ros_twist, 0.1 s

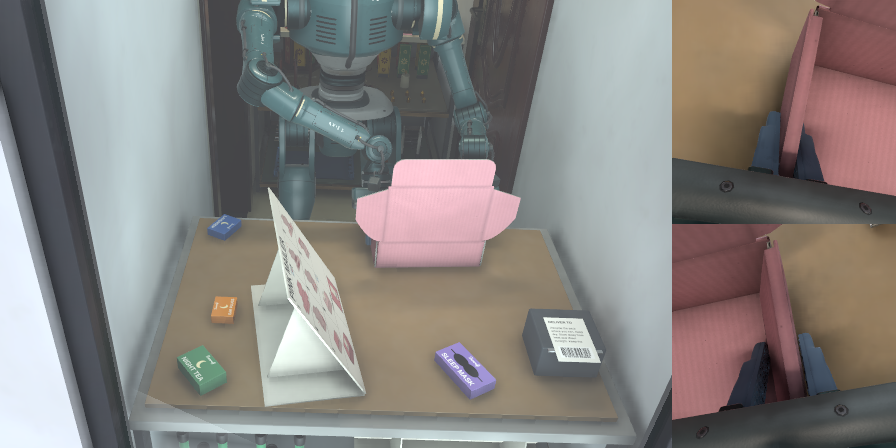R 522 31 841, 49 0 -87, 0 -100 0, 29. L 521 259 840, 51 -2 -86, -2 -100 1, 9. Base. Camera 1784 -226 1769, -82 10 -57, 10 99 4

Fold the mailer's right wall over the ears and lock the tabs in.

right_twist: {linear: {x: 0.005, y: -0.036, z: 0.001}, angular: {x: -0.48, y: 0.25, z: -0.08}}
right_gripper: {position: 0.024}
left_twist: {linear: {x: 0.000, y: 0.000, z: 0.000}, angular: {x: 0.00, y: 0.00, z: 0.00}}
left_gripper: {position: 0.000}
cmd_vel: {linear: {x: 0.000, y: 0.000}, angular: {z: 0.00}}
